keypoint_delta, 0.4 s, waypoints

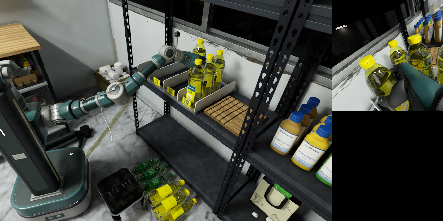R 190 523 1097, 45 47 76, 86 1 -52, 60, tips 15 9 125, 20 84 125, 4 84 125, -14 81 121, -28 82 109. Base. Camera 1360, 1 64 77, 100 -1 0

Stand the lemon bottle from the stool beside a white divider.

R505502503510501493486500509t504536493i501480497m501490498r500496500l500500500 B500500500
